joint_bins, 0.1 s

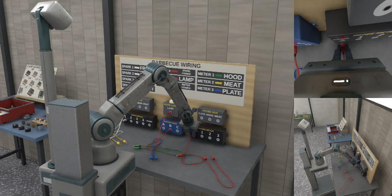R joints 36 50 10 94 30 8 -50, 660 -282 50, 52 -7 -85, -17 -99 -2, 13. Torso joints 550. Camera -1039 -737 773, 88 40 -27, 41 -91 -2

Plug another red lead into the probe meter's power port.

126 130 126 125 128 130 129 0 128
